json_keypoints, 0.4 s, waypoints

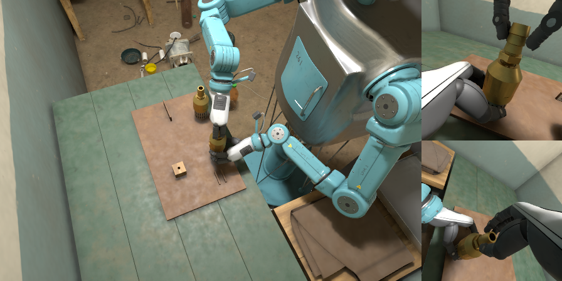R 408 55 951, 0 -1 -100, 41 91 -1, 24, tips 15 26 124, 25 64 126, 7 66 126. L 409 57 827, 54 -60 -59, -74 -67 0, 42, tips 15 -17 124, 21 -74 125, 4 -75 125. Base. Camera 569 457 1664, -15 -45 -88, -96 26 3
{"right": {"points": [407.8, 55.9, 1071.4, 399.0, 34.6, 951.6, 417.1, 74.5, 951.2], "thumb": [15.5, 26.2, 124.4], "index": [24.6, 64.2, 126.0], "middle": [6.6, 65.9, 125.5]}, "left": {"points": [344.5, 128.8, 897.2, 386.3, 35.8, 826.7, 432.6, 77.4, 826.8], "thumb": [14.9, -17.2, 124.2], "index": [21.3, -74.0, 125.4], "middle": [4.0, -75.0, 125.1]}, "base": [0.0, 0.0, 0.000]}

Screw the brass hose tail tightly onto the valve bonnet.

{"right": {"points": [409.9, 54.8, 1068.8, 418.6, 31.2, 948.9, 400.4, 77.1, 948.8], "thumb": [15.5, 25.2, 124.4], "index": [23.6, 70.2, 125.0], "middle": [6.7, 69.1, 125.5]}, "left": {"points": [380.9, 149.6, 898.0, 387.2, 49.7, 827.7, 432.5, 63.7, 827.9], "thumb": [21.9, -56.3, 111.2], "index": [20.5, -50.3, 118.5], "middle": [4.0, -61.1, 121.1]}, "base": [0.1, -0.1, 0.000]}
